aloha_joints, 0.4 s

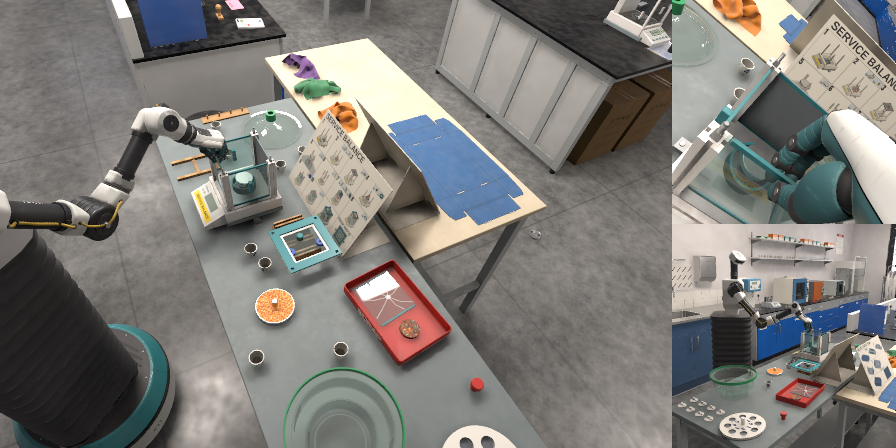R joints 35 3 85 -20 -85 31, 598 -322 220, 6 -4 -100, 81 -59 7, 0, tips 15 41 124, 24 53 125, 6 52 126, -11 43 56, -22 42 51. Torso joints 443. Base. Camera -201 -1007 1123, 61 21 -76, 39 -92 6
[0.617, 0.059, 1.475, -0.342, -1.477, 0.533, 0.00, 0.015, 0.041, 0.124, 0.024, 0.053, 0.125, 0.006, 0.052, 0.126, -0.011, 0.043, 0.056, -0.022, 0.042, 0.051, 0.443, 0.000, 0.000, 0.000]

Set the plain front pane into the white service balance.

[0.590, 0.060, 1.458, -0.342, -1.433, 0.549, 0.00, 0.020, 0.086, 0.094, 0.018, 0.033, 0.114, 0.004, 0.025, 0.107, -0.011, 0.043, 0.056, -0.022, 0.042, 0.051, 0.443, 0.000, 0.000, 0.000]
